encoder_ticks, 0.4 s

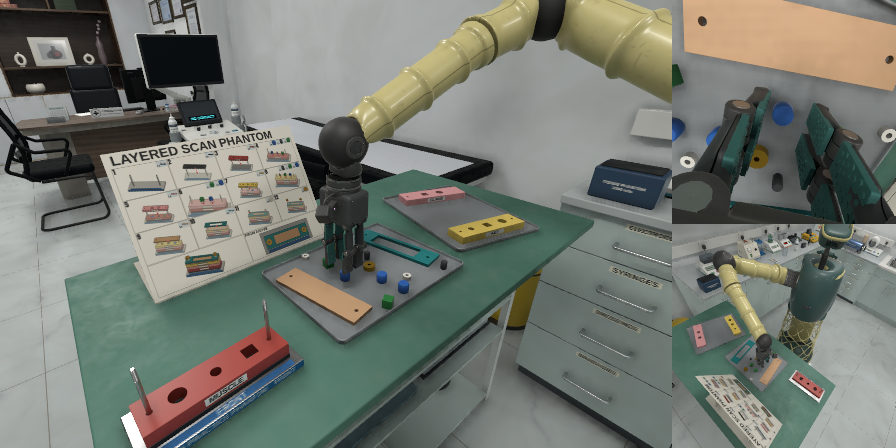R joints 120 33 50 108 -71 -62 -15, 714 -126 60, 1 0 -100, 97 -25 1, 36. Torso joints 627. Camera 404 385 431, 48 -75 -44, -85 -53 -2
3417,2429,2613,3276,1238,1338,1880,36,627

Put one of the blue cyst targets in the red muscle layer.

3417,2429,2611,3276,1236,1338,1880,36,627
